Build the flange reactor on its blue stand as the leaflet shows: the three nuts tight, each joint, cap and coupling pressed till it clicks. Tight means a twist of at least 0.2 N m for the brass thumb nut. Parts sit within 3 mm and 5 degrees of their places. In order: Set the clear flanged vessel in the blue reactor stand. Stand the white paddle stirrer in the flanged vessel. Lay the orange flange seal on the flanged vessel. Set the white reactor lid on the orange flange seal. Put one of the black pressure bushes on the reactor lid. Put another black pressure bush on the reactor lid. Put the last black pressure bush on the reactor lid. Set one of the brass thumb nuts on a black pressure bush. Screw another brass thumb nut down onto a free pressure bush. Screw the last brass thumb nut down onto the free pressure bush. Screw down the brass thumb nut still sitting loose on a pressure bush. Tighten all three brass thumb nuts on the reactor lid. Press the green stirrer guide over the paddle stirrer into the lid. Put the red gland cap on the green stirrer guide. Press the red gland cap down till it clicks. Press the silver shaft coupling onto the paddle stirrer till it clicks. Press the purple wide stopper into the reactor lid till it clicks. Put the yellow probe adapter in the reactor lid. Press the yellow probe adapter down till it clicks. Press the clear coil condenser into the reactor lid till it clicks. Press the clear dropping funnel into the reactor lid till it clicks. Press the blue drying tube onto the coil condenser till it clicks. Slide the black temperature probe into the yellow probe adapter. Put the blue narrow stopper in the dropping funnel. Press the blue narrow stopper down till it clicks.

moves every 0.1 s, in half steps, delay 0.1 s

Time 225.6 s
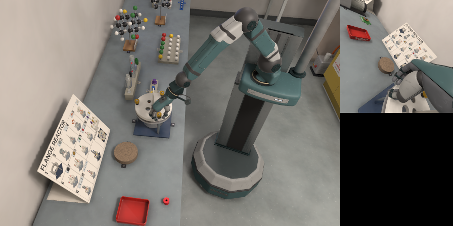C549 R503753465500600500406500465025t515527624i521567626m504567626e586635500

R519500535500504500500
R485500548500510500500
R476502565500514498500
R480502578500514498500m498492498
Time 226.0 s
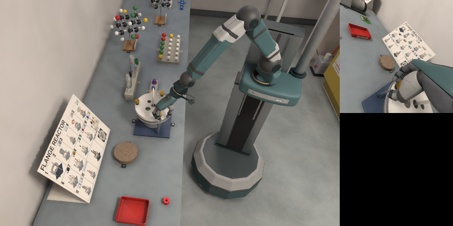C549 R505753470499600500405499468031t515526625i521567626m506576627e587634503

R462500549500510498500i499497499m499490497
R437500503i499490498m500497499
R457502465500496500500m500501500
R503502450500490500500i500499500
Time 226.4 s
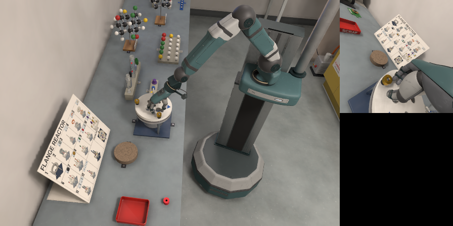C549 R496753476500600499404500474026t515526625i521568625m504566625e582638504

R523498443500488502500i500501500
R520498436500488502500t509502500
R538500459500492500500t515507500
R564500503t510511499
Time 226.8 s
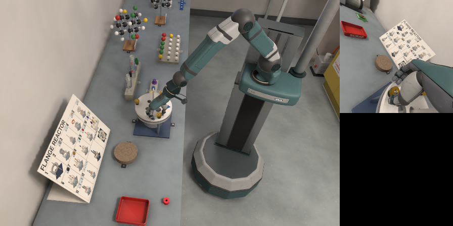C549 R499753466500600500406500466035t510518625i521568625m504568625e583638500

R542496541500504500500t502503500
R496496554500510500500t498500500
R476504563500514500500m499496499
R484504580500516498500m498492498
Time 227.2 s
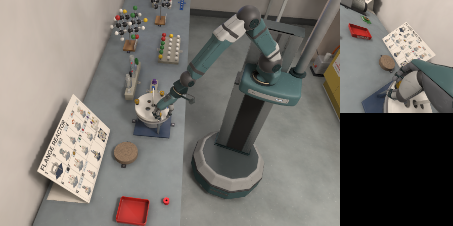C549 R505753470499600500405499468031t517527624i521568625m506576627e587634503

R491500561500512498500i499497500m498490498
R485498530i498489499m499497499
R481498505
Ri500499499m500501500
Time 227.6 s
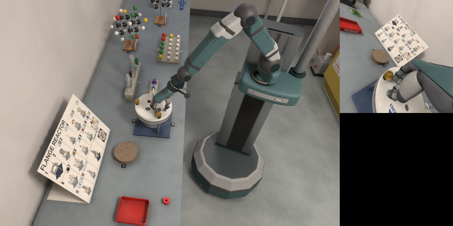C549 R502753479500600500403500474026t516526624i521567626m504566625e585634506

Ri500501500
hold
Rt500504500i500496500m500496500
hold
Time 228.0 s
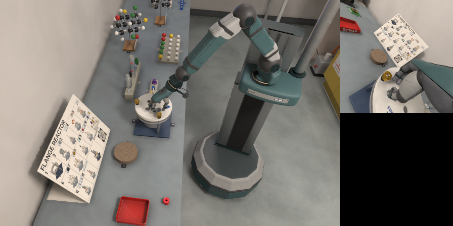C549 R501752479500600500403500474026t515526624i521568625m504567625e585634506

Rt500504500i500495500m500496500
Rt500504500i500496500m500496500
Rt499501500i500499500m500499500
Rt501513496i500492497m501496498
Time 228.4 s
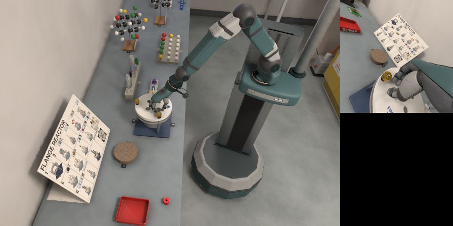C549 R501753479500600500403500474016t516531624i521562625m504562625e585634506

Rt500502500i500499500m500499500
Rt501515495i500491497m500495498
Rt503526487i499483492m500491496
Rt499496501i500503501m500502501
